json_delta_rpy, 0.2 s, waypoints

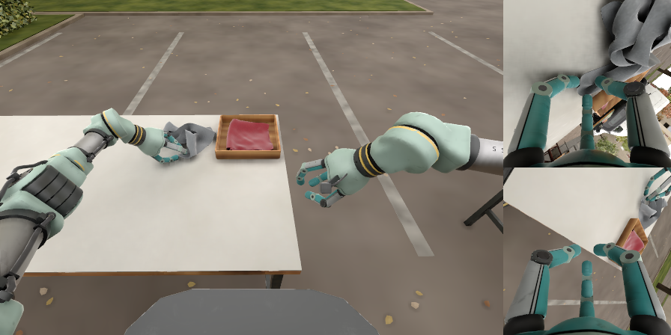R 471 -135 971, 32 49 -81, 91 7 41, 24, tips 0 -20 146, 17 10 146, -18 10 147. L 733 258 847, 41 -52 -75, 91 25 33, 29, tips 0 23 147, 19 -11 146, -20 -11 147. Base. Head 0 45. Camera 108 0 1397, 70 0 -71, 0 -100 0

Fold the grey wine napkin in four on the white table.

{"right": {"position": {"x": 0.1, "y": 0.1, "z": -0.1}, "thumb": {"thumb_x": 0.0, "thumb_y": -0.4, "thumb_z": -0.1}, "index": {"index_x": -0.3, "index_y": -0.1, "index_z": -0.2}, "middle": {"middle_x": 0.3, "middle_y": -0.2, "middle_z": -0.2}}, "left": {"position": {"x": 3.7, "y": -4.6, "z": -1.0}, "rotation": {"roll": -0.1, "pitch": -0.1, "yaw": 0.1}, "grip": 0.21, "index": {"index_x": 0.6, "index_y": -0.4, "index_z": 0.2}, "middle": {"middle_x": -0.1, "middle_y": 0.0, "middle_z": 0.0}}, "base": {"forward": 0.1, "left": 0.2, "turn_left": 0.0}, "head": {"pan": 0.1, "tilt": 0.0}}
